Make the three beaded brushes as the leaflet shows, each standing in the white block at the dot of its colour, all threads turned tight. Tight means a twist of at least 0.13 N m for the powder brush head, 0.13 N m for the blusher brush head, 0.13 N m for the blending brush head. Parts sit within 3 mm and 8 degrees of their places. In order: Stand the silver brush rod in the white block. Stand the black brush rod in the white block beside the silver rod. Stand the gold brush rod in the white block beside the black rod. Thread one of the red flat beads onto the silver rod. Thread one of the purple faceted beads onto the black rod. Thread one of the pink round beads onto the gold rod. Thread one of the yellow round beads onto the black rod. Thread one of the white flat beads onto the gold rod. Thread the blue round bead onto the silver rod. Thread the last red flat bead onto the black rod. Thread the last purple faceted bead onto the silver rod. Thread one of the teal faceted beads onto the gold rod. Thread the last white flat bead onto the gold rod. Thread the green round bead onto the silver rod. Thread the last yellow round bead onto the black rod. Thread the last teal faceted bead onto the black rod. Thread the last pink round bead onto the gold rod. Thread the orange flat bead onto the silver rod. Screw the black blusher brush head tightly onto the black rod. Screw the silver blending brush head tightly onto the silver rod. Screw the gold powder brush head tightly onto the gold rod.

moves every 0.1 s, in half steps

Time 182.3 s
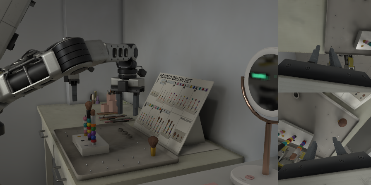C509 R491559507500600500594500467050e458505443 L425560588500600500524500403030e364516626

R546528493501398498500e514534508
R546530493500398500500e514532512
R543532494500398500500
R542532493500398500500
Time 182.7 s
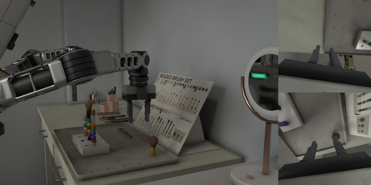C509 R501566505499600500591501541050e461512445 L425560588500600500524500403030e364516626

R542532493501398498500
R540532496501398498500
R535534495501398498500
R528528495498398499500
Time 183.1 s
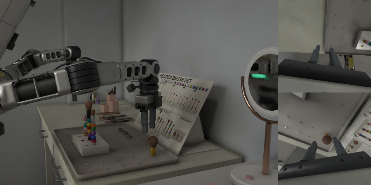C509 R509573504500600501538500593050e463519448 L425560588500600500524500403030e364516626

R520522497498406499500
R507512500500442500500
R503504500500478500500
hold
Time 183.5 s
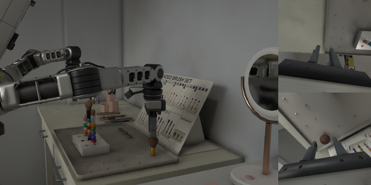C509 R512576504500600500493500600050e464522450 L425560588500600500524500403030e364516626

hold
R502528501
R504556501
R504566501
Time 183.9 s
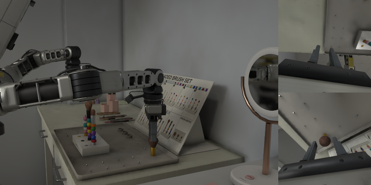C509 R512582504500600500493500600050e464525450 L425560588500600500524500403030e364516626

R502556501501500498500
R500544500
R500532500e500506500
Re499498502
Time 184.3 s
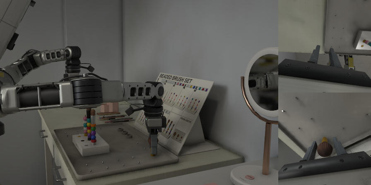C509 R513592504500600500493500600050e465529450 L425560588500600500524500403030e364516626

R500502500
hold
R500500500
R500500500500500500460
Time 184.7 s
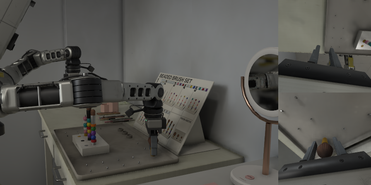C509 R513592504500600500493500600050e465529450 L425560588500600500524500403030e364516626

R500500500500500500460
R500500500500500500463
hold
R499494502
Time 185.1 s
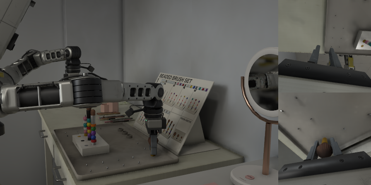C509 R513592504500600500493500600035e465529450 L425560588500600500524500403030e364516626

R499468502500496500500
R492436504500488500500
R474418513500478500500
R456416525500468500500
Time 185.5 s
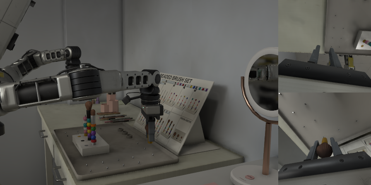C509 R509578506501600500481500598035e464523449 L425560588500600500524500403030e364516626

R440422533499464502500
R429432538499464502500
R421442542500464500500
R418450543500464500500
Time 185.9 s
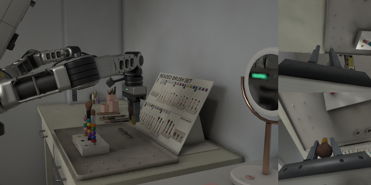C509 R493564514501600500455500589035e462515449 L425560588500600500524500403030e364516626

R414456545499464502500
R411462547500464503500
R409468549502464501500
R409472549500466500500e488474531
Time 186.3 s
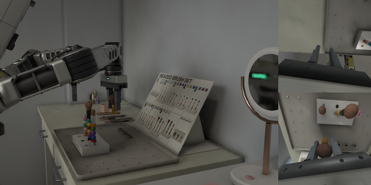C509 R474556525500600500433500574035e460510453 L425560588500600500524500403030e364516626

R409478549499464502500e487476540
R407488549499464502500
R407500549500464500500
R412512548500464500500
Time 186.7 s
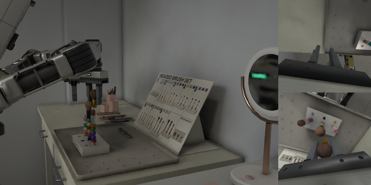C509 R457554534501600500417501556035e458506463 L425560588500600500524500403030e364516626

R433532536502464501500
R457546523502468501500
R480534511502480501500
hold
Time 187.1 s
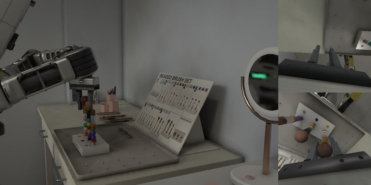C509 R446562540500600501407500536035e458510469 L425560588500600500524500403030e364516626

hold
R500500500
hold
R500502500
R501506498
R501510498
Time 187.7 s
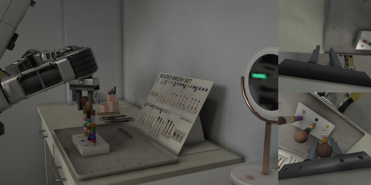C509 R446562540500600501407500536035e458510468 L425560588500600500524500403030e364516626

R500512500
R500510500
R500506500498506499500
R500502500500542500500
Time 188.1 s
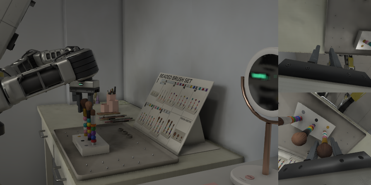C509 R446564540500600500407500537035e458511469 L425560588500600500524500403030e364516626

R500502500500582500500e493480500
R500502500500602500500
R499502502500604500500
R499502502500604500500
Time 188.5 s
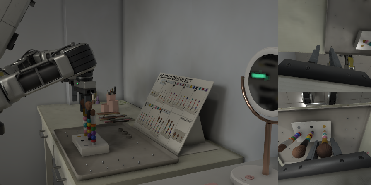C509 R446564540500600500452500588035e456507469 L425560588500600500524500403030e364516626

R500502500502604501500e488476499
R500502500502604501500
R500502500502604501500
R499502502500606500500
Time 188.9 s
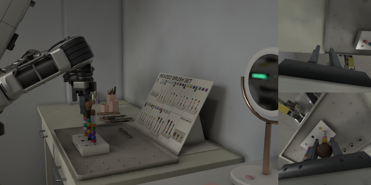C509 R446564540500600500518500598035e454502469 L425560588500600500524500403030e364516626

R499502502500606500500e483472503
R502502501500604500500
R502502501501604498500
R500502500501604498500
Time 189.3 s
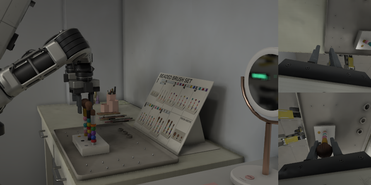C509 R446564540499600500582501557035e451497469 L425560588500600500524500403030e364516626

R500502500501604498500e479470505
R502502501500604500500
R503502500500604500500
R500502500498604499500
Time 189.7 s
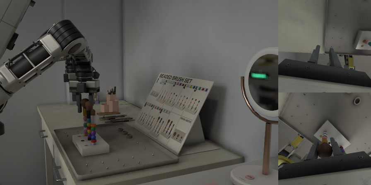C509 R446564540499600500596501473035e446491470 L425560588500600500524500403030e364516626

R500502500498604499500e468470511
R500502500500604500500
R501502498500604500500
R500502500500604500500
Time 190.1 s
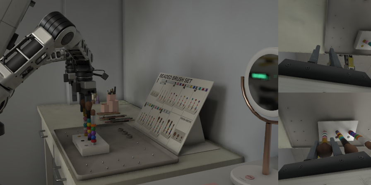C509 R446564540500600500550501413035e440485472 L425560588500600500524500403030e364516626

R500502500498604499500
R500502500498604499500e459474520
R500502500500604500500
R500502500500604500500e480488508
